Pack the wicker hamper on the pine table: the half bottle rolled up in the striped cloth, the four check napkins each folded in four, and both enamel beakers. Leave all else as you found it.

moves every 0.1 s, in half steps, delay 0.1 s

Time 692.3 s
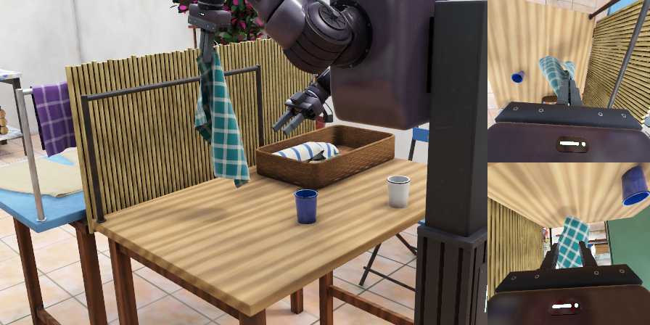C517 R519593633429553454554500416040e635518648 L472538603482598512434479572002e480468521

hold
hold
hold
hold
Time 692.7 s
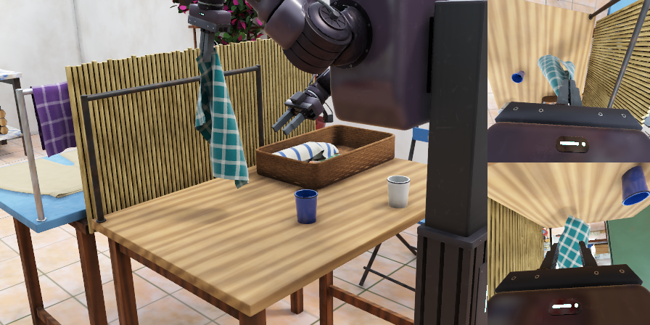C517 R519593633429553454554500416040e635518648 L472538603482598512434479572002e480468521

hold
hold
hold
hold
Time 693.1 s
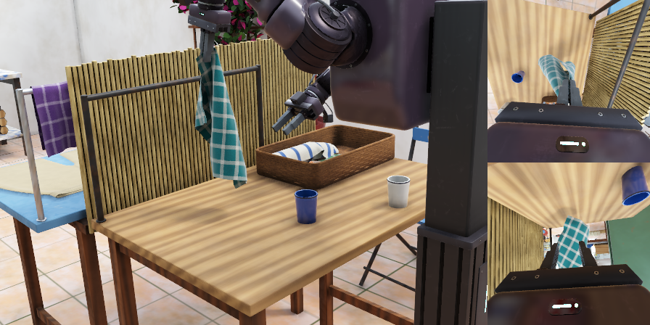C517 R519593633429553454554500416040e635518648 L472538603482598512434479572002e480468521

hold
hold
hold
hold
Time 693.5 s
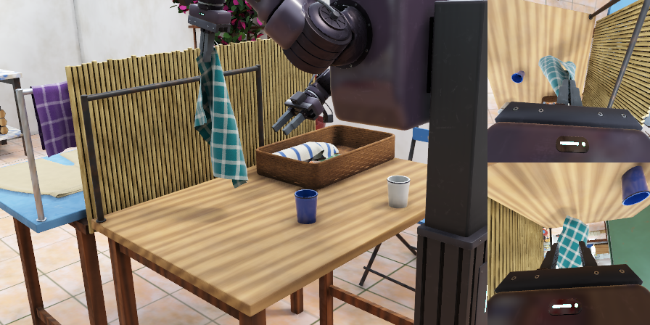C517 R519593633429553454554500416040e635518648 L472538603482598512434479572002e480468521

hold
hold
hold
hold
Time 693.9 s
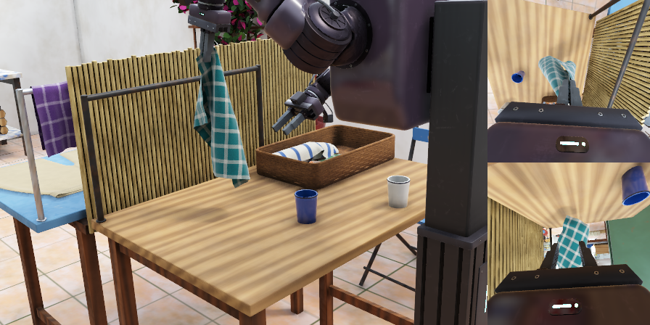C517 R519593633429553454554500416040e635518648 L472538603482598512434479572002e480468521

hold
R499496496 L501498496500508500500
R499492496 L501500496502514501500e504494493
R497490495502498500500 L500500494502522501500
